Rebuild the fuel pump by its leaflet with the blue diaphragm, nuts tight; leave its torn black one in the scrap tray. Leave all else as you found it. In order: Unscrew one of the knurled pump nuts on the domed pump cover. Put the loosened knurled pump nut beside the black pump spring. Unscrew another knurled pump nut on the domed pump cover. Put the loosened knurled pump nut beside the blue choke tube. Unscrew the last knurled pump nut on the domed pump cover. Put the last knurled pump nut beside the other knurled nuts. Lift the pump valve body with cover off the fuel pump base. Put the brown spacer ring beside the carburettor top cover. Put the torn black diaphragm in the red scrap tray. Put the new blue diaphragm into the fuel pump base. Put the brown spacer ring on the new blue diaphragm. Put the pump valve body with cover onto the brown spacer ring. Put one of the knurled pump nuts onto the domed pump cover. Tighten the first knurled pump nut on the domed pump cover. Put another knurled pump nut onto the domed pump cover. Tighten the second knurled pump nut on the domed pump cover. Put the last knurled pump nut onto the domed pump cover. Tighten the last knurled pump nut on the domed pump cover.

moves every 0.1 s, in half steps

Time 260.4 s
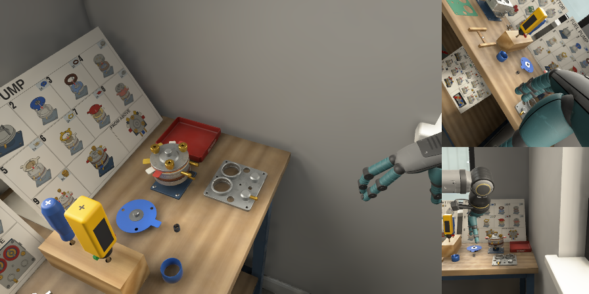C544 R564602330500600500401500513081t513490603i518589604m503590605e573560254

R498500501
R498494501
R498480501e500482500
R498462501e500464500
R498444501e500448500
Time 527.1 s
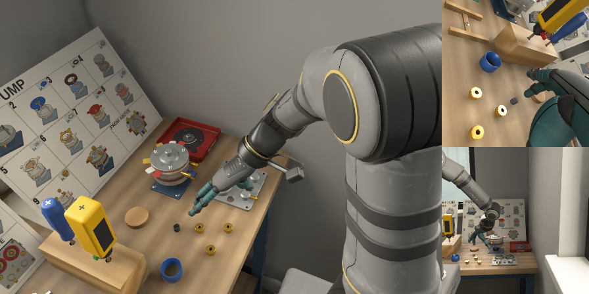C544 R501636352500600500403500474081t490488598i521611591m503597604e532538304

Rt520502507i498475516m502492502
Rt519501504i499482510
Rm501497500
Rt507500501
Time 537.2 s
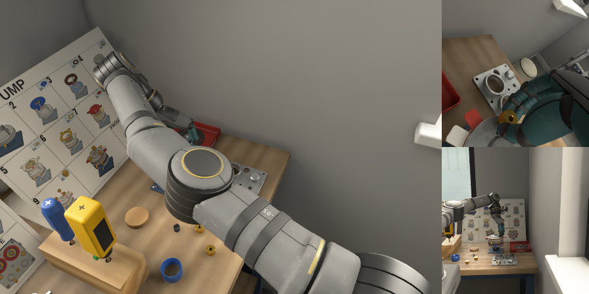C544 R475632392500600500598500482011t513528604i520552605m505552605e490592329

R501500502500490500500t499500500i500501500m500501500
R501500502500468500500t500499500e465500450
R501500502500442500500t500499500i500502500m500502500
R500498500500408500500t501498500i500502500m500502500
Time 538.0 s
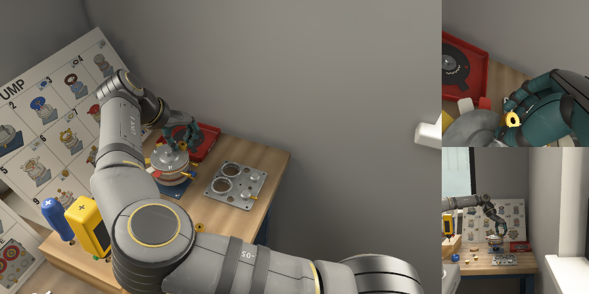C544 R474632393499600499579502562019t513524605i521555605m505556605e479586300

R504498498504350498500
R504502498502350499500i500501500e567350473
R504506498502352499500
R504506500500354500500
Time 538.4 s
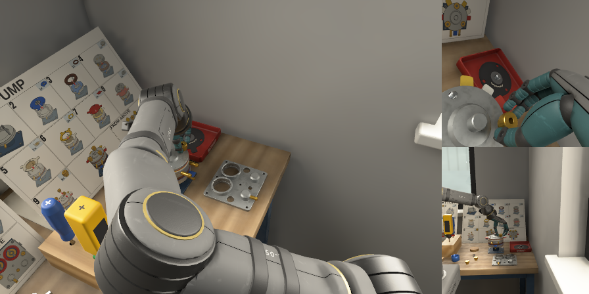C544 R475633392500600498507502600021t513523605i521556605m505557605e487565292

R500500500500356500500
R496490502503354501500
R492486502504352505500e607464604
R491486504503350507500i500501501e559506596
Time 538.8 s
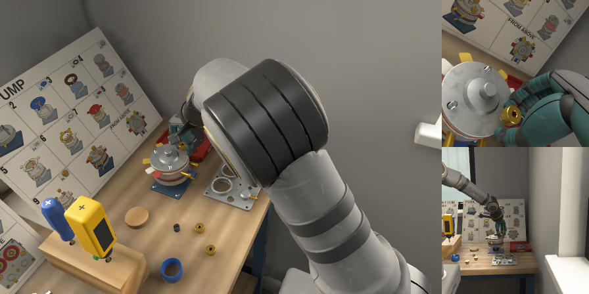C544 R476634392503600498433503574021t513522605i520556605m505557605e510547310

R493488503501350506500
R497492504500348504500
R499496503498348505500
R501498502497350504500
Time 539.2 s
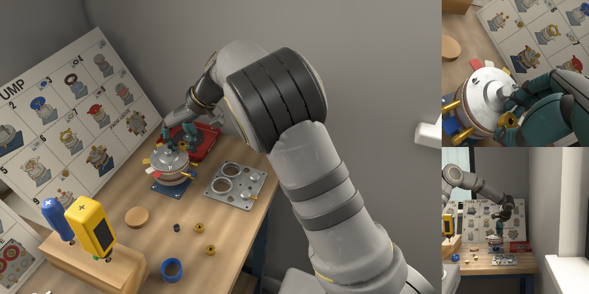C544 R474632392502600501400502499022t513522605i520557606m505557605e513554325

R503498501496352502500
R504500498496362502500t499501500
R503500501498376501500
R504502498498394501500
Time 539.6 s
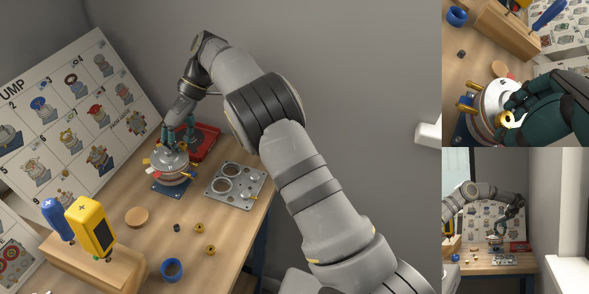C544 R474631393500600501430500429020t513523605i520556606m505554604e513571340

R503504496497428499500
Rm501502501
R501504497499486498500m500502501
R500500500
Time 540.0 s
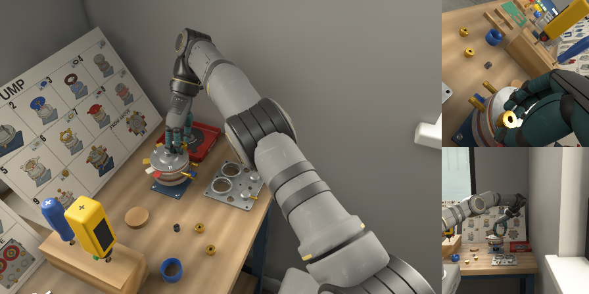C544 R475632392500600500455500411021t512523605i520556606m506556605e513584345

hold
hold
hold
R500500500t500501500i500499500m500499500
Rt500506500i500494500m500495500
